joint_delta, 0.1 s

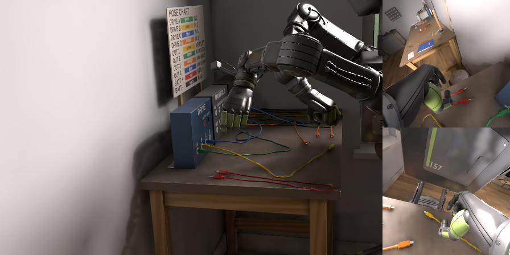R joints 129 0 -119 108 -12 67 83, 208 22 87, -5 -19 -98, -97 24 0, 13, tips 17 27 107, 17 67 108, 6 43 74, -10 40 66, -21 39 60. L joints 126 42 -118 110 -95 106 -27, 470 286 137, 24 0 -97, 0 -100 0, 9, tips 17 -30 107, 18 -64 108, 6 -43 74, -10 -40 66, -21 -40 60. Torso joints 256. Base. Camera 136 1535 504, 32 -91 -26, -95 -31 -7

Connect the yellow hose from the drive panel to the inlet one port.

R467490490514481443519500t500499500i499500500m500500500r500500500l500500500 L501500500500500500500501t500500500i500500500m500500500r500500500l500500500 B500500500
